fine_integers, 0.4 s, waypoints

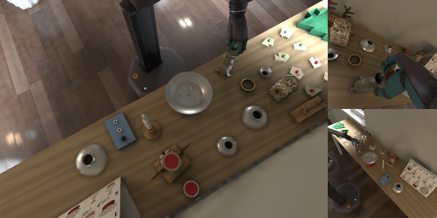R 546 119 1056, 0 0 -100, 87 -50 0, 49, tips 15 15 124, 23 79 125, 6 79 125, -10 40 66, -21 39 60. Base. Camera 812 -409 1776, -30 15 -94, 60 80 -7
54590,11864,105563,27177,15759,-47,4942,1517,1482,12434,2337,7940,12539,589,7908,12517,-965,4038,6574,-2089,3896,5975,0,0,0

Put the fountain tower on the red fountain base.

54550,11903,102911,27180,15754,-24,4971,1516,1434,12451,2337,7931,12538,590,7905,12545,-1066,4038,6594,-2084,3894,5897,-1,-1,0
